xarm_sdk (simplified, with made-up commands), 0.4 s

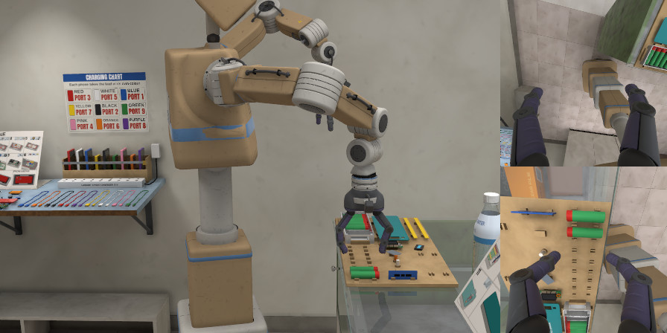R 311 -422 65, 0 1 -100, -97 23 1, 72, tips 0 -45 146, 0 44 147. L 396 217 268, 0 0 -100, 0 -100 0, 126, tips 0 75 146, 0 -74 147. Base. Camera -163 -1765 580, 15 97 -22, 99 -16 -3
right.set_servo_cartesian([310.5, -421.5, 64.9, 179.7, 0.3, -103.4])
right.set_gripper_position(487)
right.move_thumb(0.0, -45.0, 145.9)
right.move_index(0.0, 43.8, 146.7)
left.set_servo_cartesian([395.7, 217.1, 267.6, -179.9, 0.1, 0.0])
left.set_gripper_position(850)
left.move_thumb(0.0, 74.6, 146.0)
left.move_index(0.0, -74.1, 146.5)
base.move(0.0, 0.0, 0.0)

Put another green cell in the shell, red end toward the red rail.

right.set_servo_cartesian([302.2, -452.5, 56.4, 179.8, 0.0, -103.4])
right.set_gripper_position(492)
right.move_thumb(0.0, -45.5, 146.0)
right.move_index(0.0, 44.1, 146.7)
left.set_servo_cartesian([396.2, 217.5, 267.2, -180.0, 0.1, 0.0])
